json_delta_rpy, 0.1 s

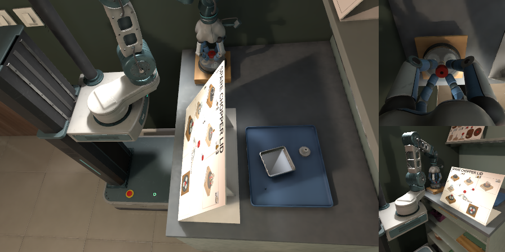R 448 220 100, 0 0 -100, -74 -68 0, 33, tips 0 -26 157, 26 0 158, 0 26 158, -26 0 158. Base. Camera 495 -516 828, -14 48 -86, 99 5 -13

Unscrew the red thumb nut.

{"arm": {"grip": 0.14, "thumb": {"thumb_x": 0.0, "thumb_y": 1.8, "thumb_z": 0.0}, "index": {"index_x": -1.8, "index_y": 0.0, "index_z": 0.0}, "middle": {"middle_x": 0.0, "middle_y": -1.8, "middle_z": 0.0}, "ring": {"ring_x": 1.8, "ring_y": 0.0, "ring_z": 0.0}}}
